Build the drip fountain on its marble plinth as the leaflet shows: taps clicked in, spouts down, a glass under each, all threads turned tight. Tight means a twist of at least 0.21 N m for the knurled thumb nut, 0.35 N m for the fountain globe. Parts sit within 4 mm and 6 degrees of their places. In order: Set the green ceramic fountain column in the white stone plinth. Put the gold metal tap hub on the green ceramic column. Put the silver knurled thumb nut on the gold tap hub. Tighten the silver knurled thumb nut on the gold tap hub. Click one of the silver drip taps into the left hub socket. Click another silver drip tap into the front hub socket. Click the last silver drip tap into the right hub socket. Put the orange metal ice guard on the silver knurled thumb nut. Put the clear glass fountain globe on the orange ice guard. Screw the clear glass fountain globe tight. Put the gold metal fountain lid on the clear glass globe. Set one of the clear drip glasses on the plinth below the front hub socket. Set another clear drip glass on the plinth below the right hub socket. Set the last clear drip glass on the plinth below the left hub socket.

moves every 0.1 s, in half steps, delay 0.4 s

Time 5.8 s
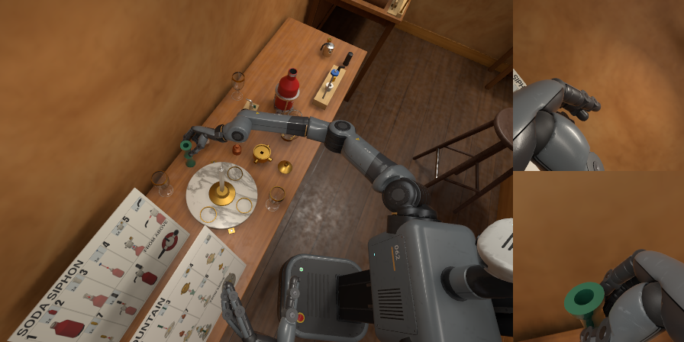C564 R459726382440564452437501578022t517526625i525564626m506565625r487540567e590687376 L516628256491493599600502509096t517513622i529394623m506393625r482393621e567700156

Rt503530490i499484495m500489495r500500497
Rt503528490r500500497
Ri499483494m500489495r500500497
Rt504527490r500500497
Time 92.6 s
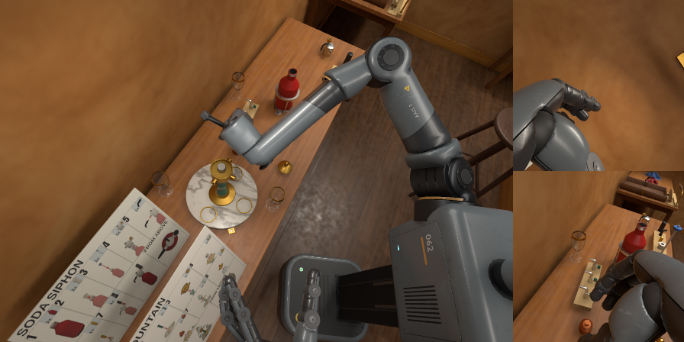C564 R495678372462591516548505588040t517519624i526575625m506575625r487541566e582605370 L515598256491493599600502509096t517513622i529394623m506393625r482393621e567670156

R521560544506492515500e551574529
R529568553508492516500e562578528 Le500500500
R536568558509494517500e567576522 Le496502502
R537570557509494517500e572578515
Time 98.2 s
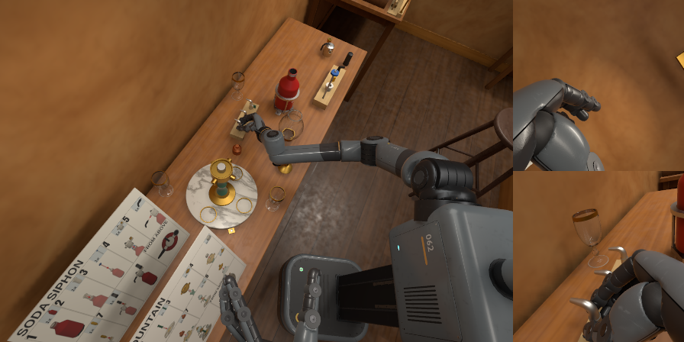C564 R509737420428565524531499595008t517533624i524557625m506558625r487542557e620688364 L516598256491493599600502509096t517513622i529394623m506393625r482393621e567670156

hold
R483456487496480489500t501515495i499492497m500493497r500500501
R465412470493460477500t502524491i499487495m500489495
R455400457495454471500t503527490i499486495m500487494e491430557
R454410449499454469500r500501500e478428551
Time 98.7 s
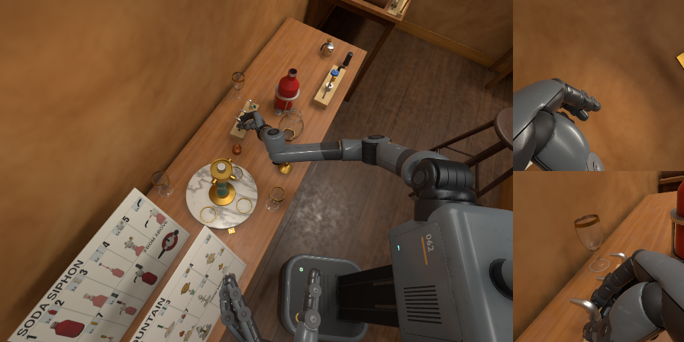C564 R509734420428565524531499595008t517533624i524557625m506558625r487542556e621688365 L516598256491493599600502509096t517513622i529394623m506393625r482393621e567670156

R451416442503452470500t503525490e465432541
R449424438506452469500i499486494m500486493e457440530
R449430432509454469500e444446520
R448434424512456469500
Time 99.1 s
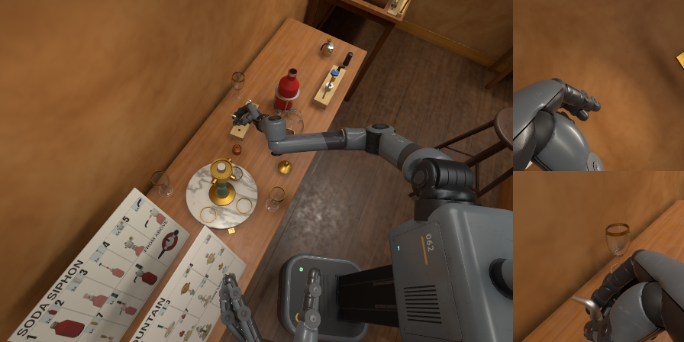C564 R503721414434575506509500600006t516535623i524556625m506558625r487542557e621679373 L516598256491493599600502509096t517513622i529394623m506393625r482393621e567670156

R447440418516456469500
R446446413518458471500
R448456407521460470500
R449460402525462468500
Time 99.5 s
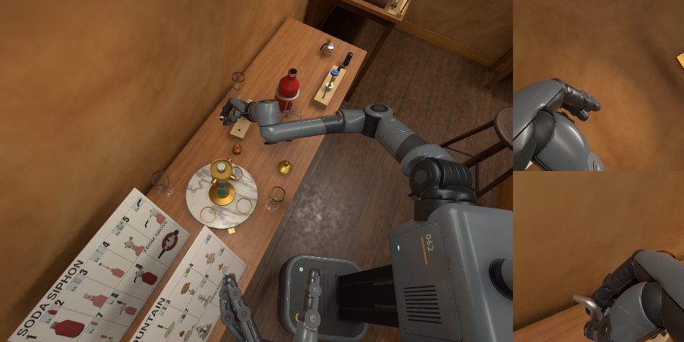C564 R492704400455589489474499597005t516535623i524556625m506558625r486543557e611666380 L516598256491493599600502509096t517513622i529394623m506393625r482393621e567670156

R451468394527464468500
R456478387530466471500
R462488382533468470500e409480437
R470498378535472469500e411480426
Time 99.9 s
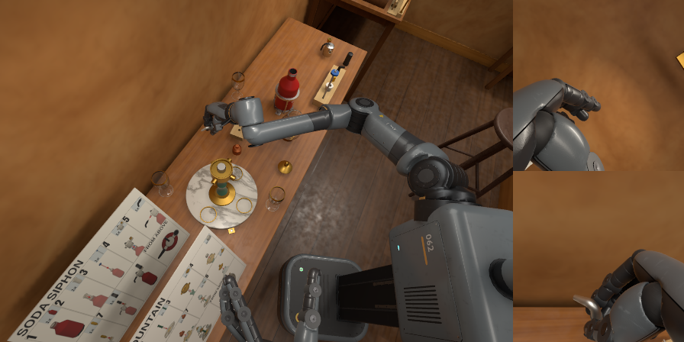C564 R481693381480598490445497583005t516535623i524556625m506558625r486543557e594660377 L516598256491493599600502510096t517513622i529394623m506393625r482393621e567670156

R482510377536478467500e417484415
R494522377536480467500
R516532388536484467500
R535540406535490469500
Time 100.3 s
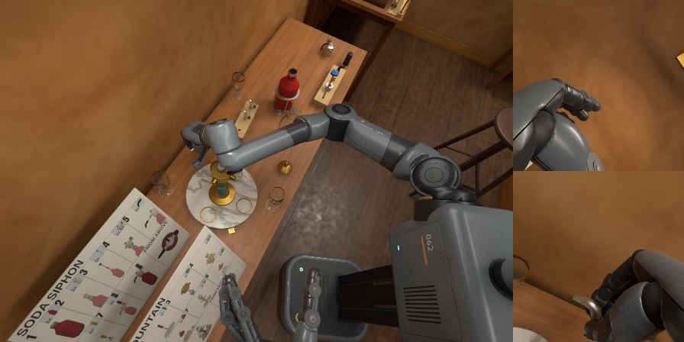C564 R472688357505599511424497565005t516535623i524556625m506558625r486543557e573656366 L516598256491493599600502510096t517513622i529394623m506393625r482393621e567670156

R545536439528494474500
R545524472520496480500
R529514492
R510504500502500497500
